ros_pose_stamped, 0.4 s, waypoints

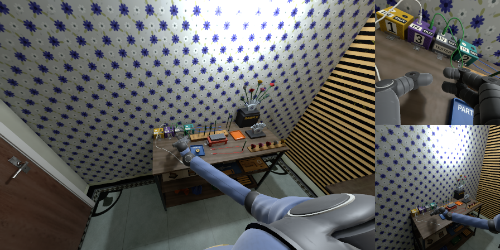R 895 -248 96, 79 -19 -59, 0 -95 31, 17, tips 0 -21 159, 15 19 160, -15 19 160. Base. Head -20 38. Camera 137 -36 899, 74 -27 -62, -34 -94 0
pose: {position: {x: 0.8951, y: -0.2475, z: 0.0964}, orientation: {x: 0.888, y: 0.069, z: 0.433, w: 0.138}}
gripper: {position: 0.0174}
thumb: {thumb_x: 0.0000, thumb_y: -0.0205, thumb_z: 0.1587}
index: {index_x: 0.0152, index_y: 0.0194, index_z: 0.1599}
middle: {middle_x: -0.0152, middle_y: 0.0194, middle_z: 0.1600}
base: {forward: 0.0000, left: 0.0000, turn_left: 0.000}
head: {pan: -0.352, tilt: 0.666}

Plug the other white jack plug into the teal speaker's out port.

pose: {position: {x: 0.7987, y: -0.2278, z: 0.0836}, orientation: {x: 0.948, y: 0.164, z: 0.251, w: 0.110}}
thumb: {thumb_x: 0.0000, thumb_y: -0.0204, thumb_z: 0.1586}
index: {index_x: 0.0152, index_y: 0.0189, index_z: 0.1603}
middle: {middle_x: -0.0152, middle_y: 0.0195, middle_z: 0.1598}
base: {forward: -0.0007, left: 0.0004, turn_left: 0.001}
